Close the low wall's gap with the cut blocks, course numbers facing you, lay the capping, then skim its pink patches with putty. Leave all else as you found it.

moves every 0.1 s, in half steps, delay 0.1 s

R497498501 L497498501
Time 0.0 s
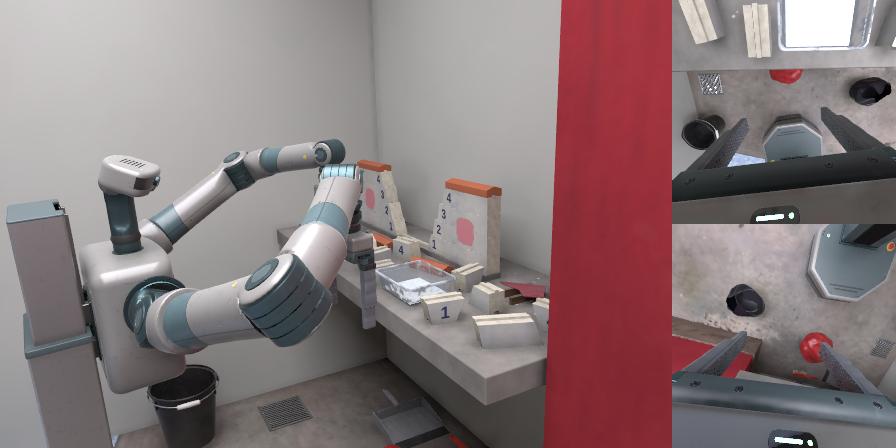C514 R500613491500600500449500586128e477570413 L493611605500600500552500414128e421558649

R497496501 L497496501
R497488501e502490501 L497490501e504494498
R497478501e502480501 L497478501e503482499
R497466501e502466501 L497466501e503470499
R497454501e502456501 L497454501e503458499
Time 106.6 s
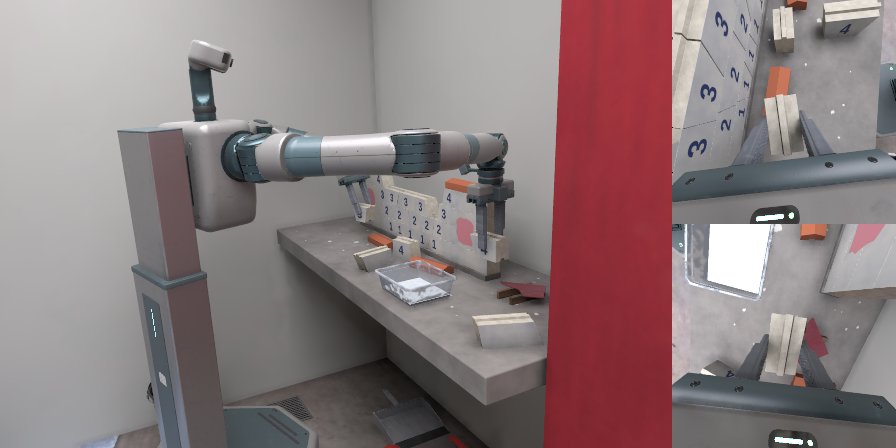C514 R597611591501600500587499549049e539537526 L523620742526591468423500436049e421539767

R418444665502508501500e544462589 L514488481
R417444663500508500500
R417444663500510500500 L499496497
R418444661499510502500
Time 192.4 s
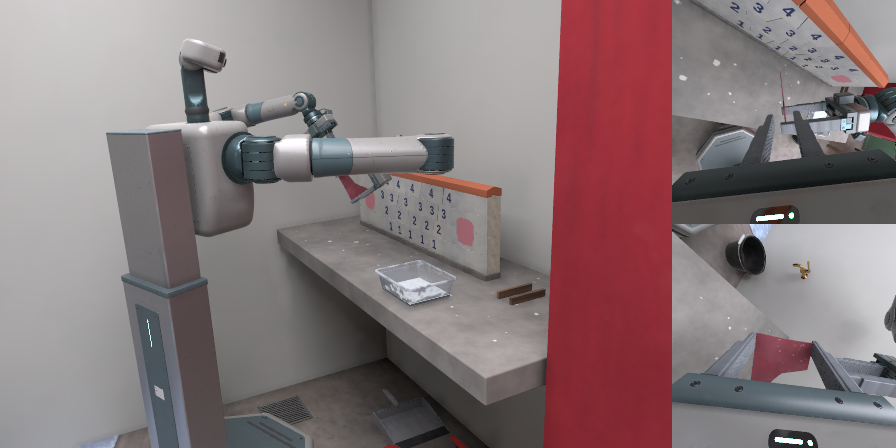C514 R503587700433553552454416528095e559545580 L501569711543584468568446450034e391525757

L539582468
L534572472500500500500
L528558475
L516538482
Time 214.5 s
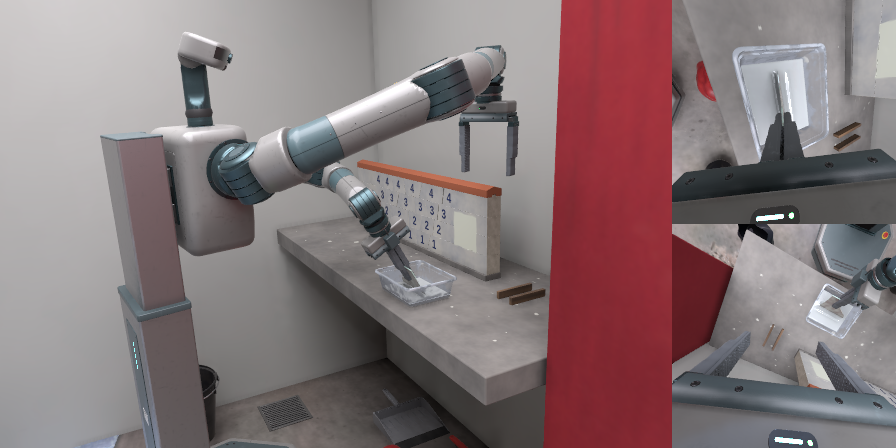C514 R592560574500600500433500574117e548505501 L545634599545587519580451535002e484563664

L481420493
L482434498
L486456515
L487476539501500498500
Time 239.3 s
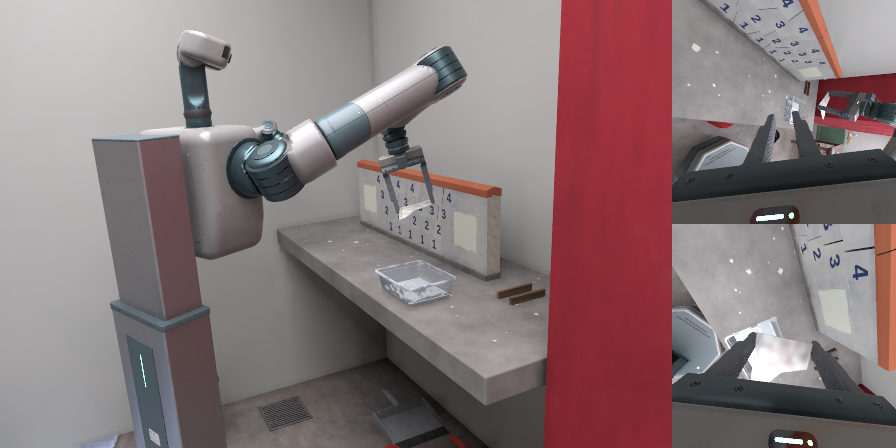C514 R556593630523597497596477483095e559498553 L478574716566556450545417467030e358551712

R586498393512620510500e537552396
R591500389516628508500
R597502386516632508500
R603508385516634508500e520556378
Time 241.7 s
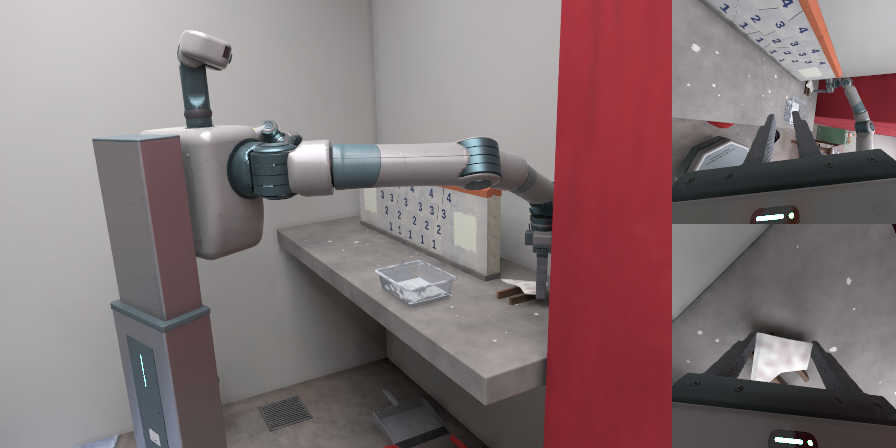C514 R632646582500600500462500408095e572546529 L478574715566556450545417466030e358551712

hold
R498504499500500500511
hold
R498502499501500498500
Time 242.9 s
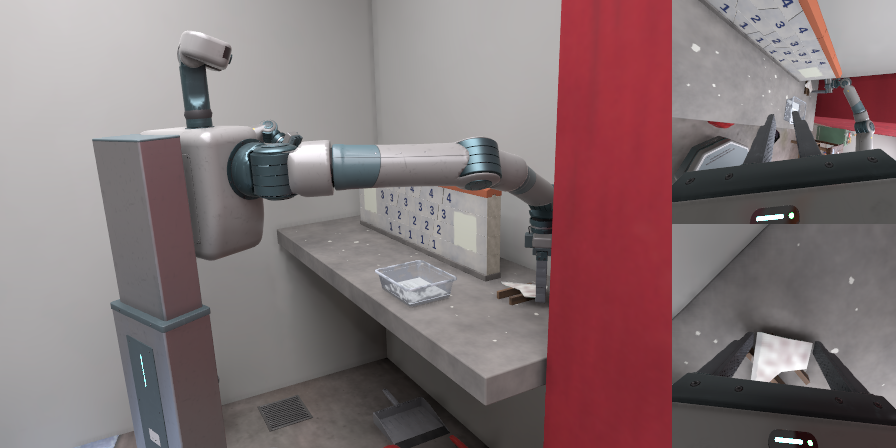C514 R632646582500600500462500408106e572545529 L478574715566556450545417466030e358551712

R497372498
R497378498
R497400498
R497430501
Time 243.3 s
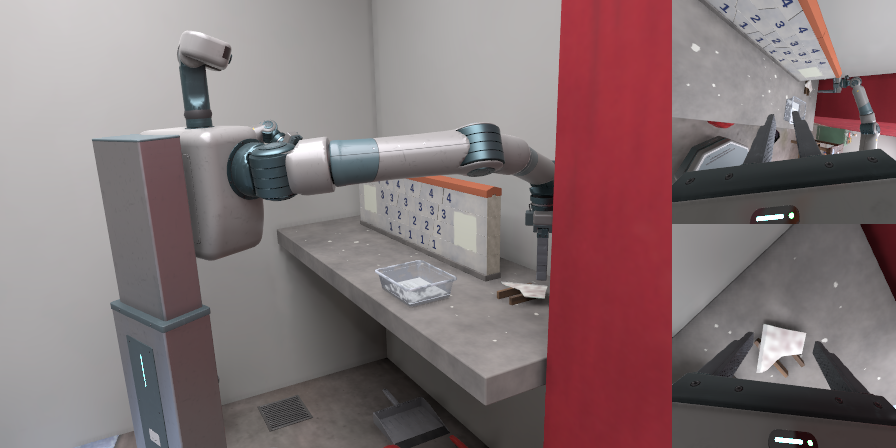C514 R632629582501600500462500408106e572536524 L478574715566556450545417466030e358551712

hold
hold
R498492499
hold
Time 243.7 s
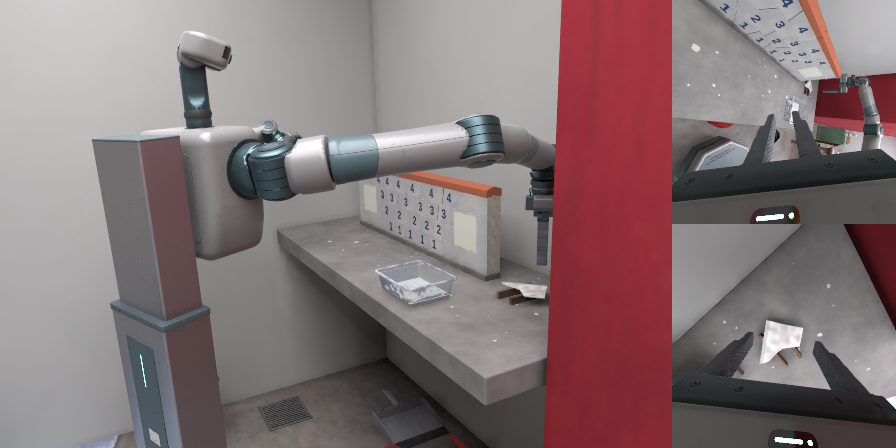C514 R632621582500600500462500408106e572533523 L478574715566556450545417466030e358551712

hold
hold
hold
hold
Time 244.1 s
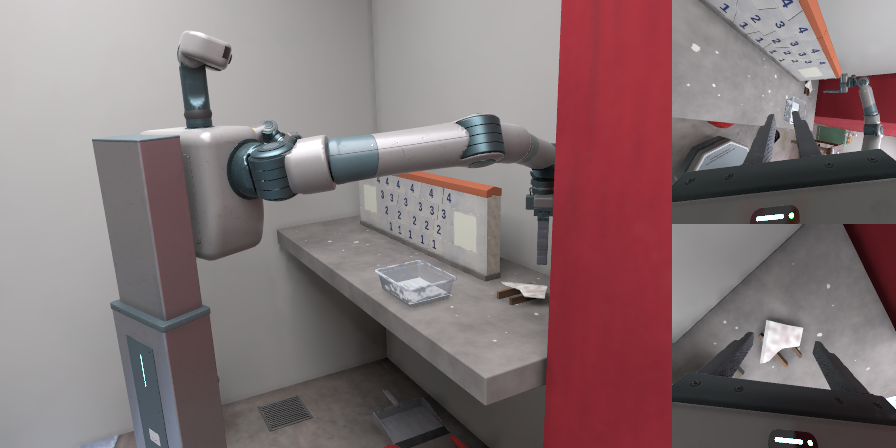C514 R632620582500600500462500408106e572533523 L478574715566556450545417466030e358551712

R496498500
L497500501
hold
hold
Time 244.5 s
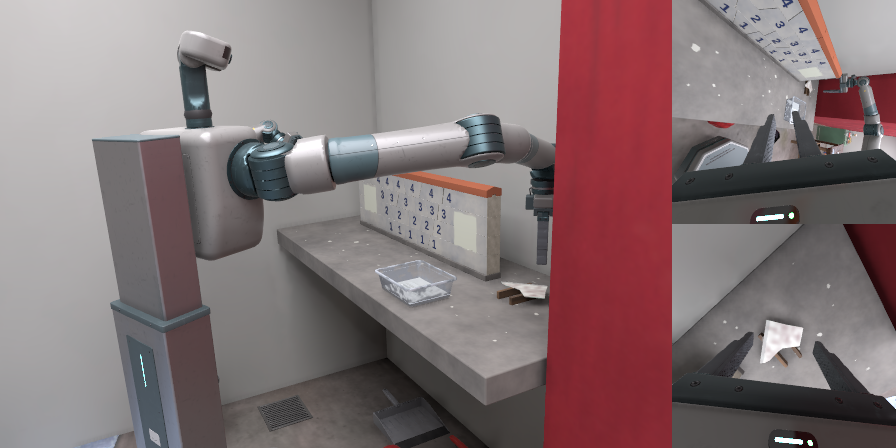C514 R631621582500600500462500408106e572533523 L478574715566556450545417466030e358551712

hold
hold
hold
hold
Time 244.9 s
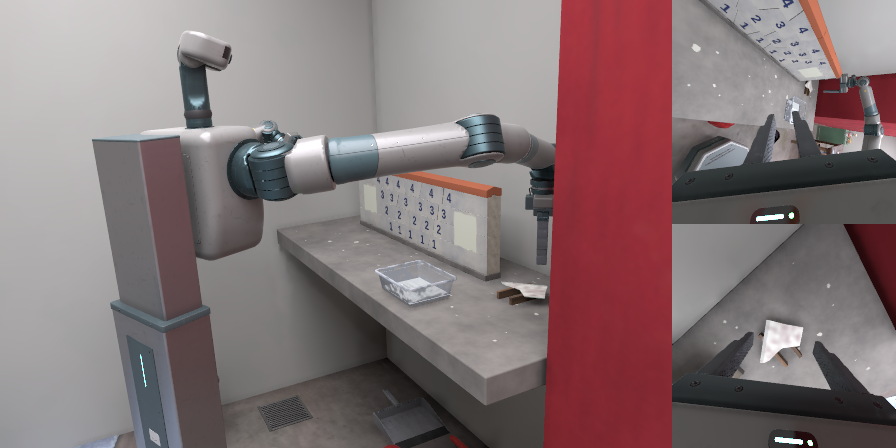C514 R631621582500600500462500408106e572533523 L478575716566556450545417466030e358551712

hold
hold
hold
hold
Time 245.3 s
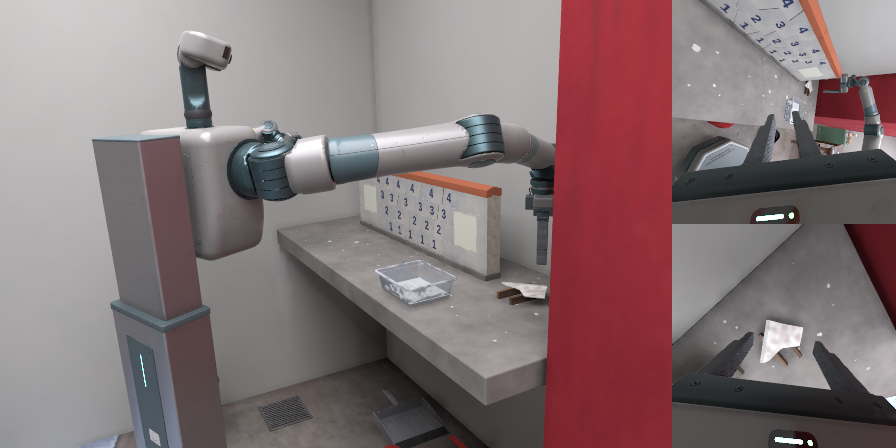C514 R631621582500600500462500408106e572533523 L478575716566556450545417466030e358551712

hold
hold
hold
hold
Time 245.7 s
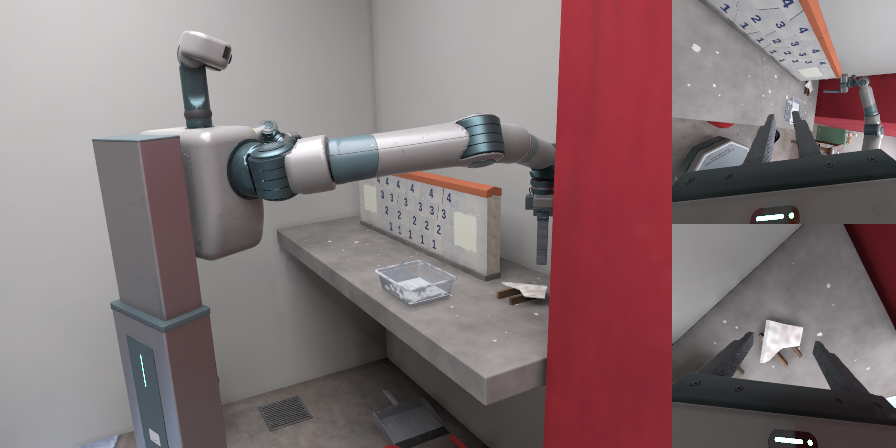C514 R631621582500600500462500408106e572533523 L478575716566556450545417466030e358551712

hold
hold
hold
hold
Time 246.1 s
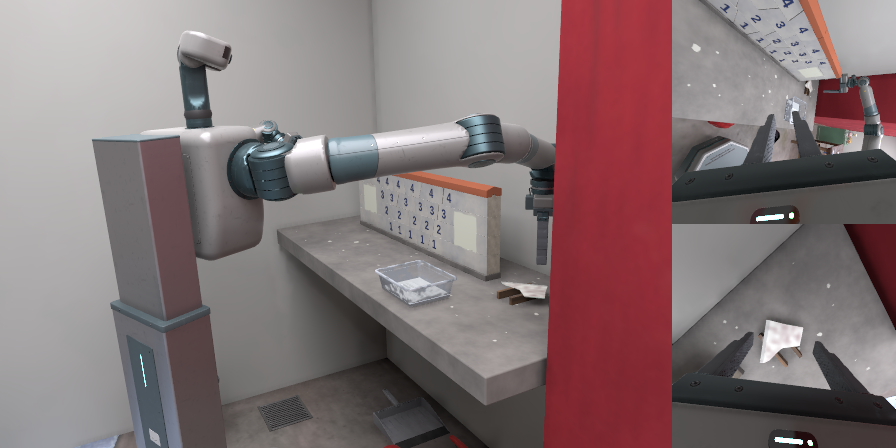C514 R631621582500600500462500408106e572533523 L478575716566556450545417466030e358551712

done
